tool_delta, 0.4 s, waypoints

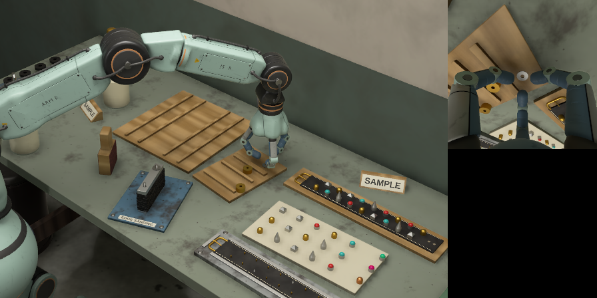R 133 1107 1504, -1 100 -1, 94 1 -33, 28, tips 0 -22 132, 19 11 133, -19 11 132. Base. Camera 1133, 1 58 81, 100 -2 0

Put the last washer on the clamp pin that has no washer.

R505504514500500500499t500500500i500500500m500500500 B500500500
